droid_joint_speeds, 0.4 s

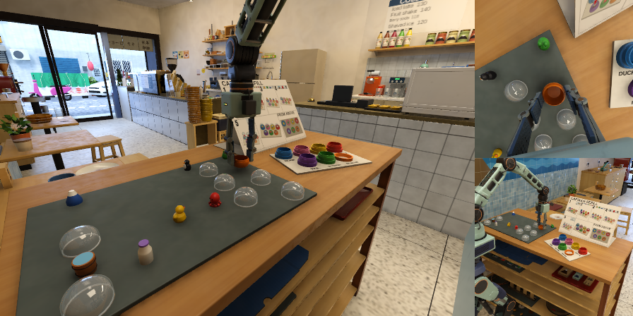R joints 6 41 -8 89 7 51 -3, 574 -108 55, 0 0 -100, -23 -97 0, 52. Torso joints 346. Base. Camera 135 304 272, 69 -63 -35, -67 -74 1

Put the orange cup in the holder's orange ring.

[0.17, -0.20, -0.09, 0.04, 0.02, 0.16, -0.01, 0.64, 0.000, 0.000, 0.000, 0.000]
